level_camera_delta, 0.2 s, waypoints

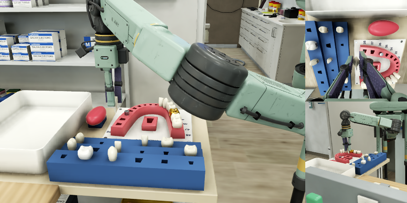R -111 276 694, 0 100 0, 13 0 99, 16. Base. Camera 402, -1 38 92, 100 1 0

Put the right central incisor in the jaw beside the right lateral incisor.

R528501545500497499493 B500500500
